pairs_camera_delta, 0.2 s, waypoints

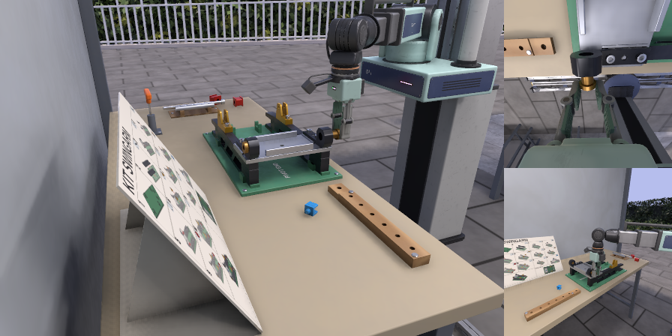R 223 -93 939, 4 90 43, -32 -39 86, 25. Base. Camera 1237, -3 -90 -43

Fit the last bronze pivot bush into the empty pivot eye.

position x=-11 y=+2 z=-3 rotation rx=-0.2 ry=-0.2 rz=+0.7 grip=-24 | base forward=+0 left=+0 turn_left=+0.0
